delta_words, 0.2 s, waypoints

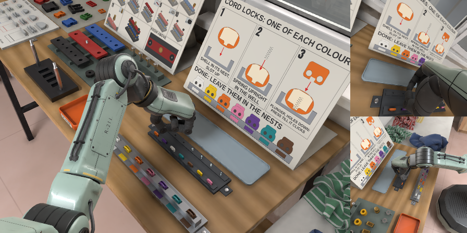R -7 678 646, 1 100 1, 97 -1 22, 0, tips 22 47 128, 25 64 131, 8 52 83, -13 50 73. Base. Camera 713, -1 70 72, 100 1 0

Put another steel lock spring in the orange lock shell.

R left 24 up 9 near 27 tipaway 1 ccw 6 tipright 4 open 1t500503499i500498499m500500500r500500501 B500500500
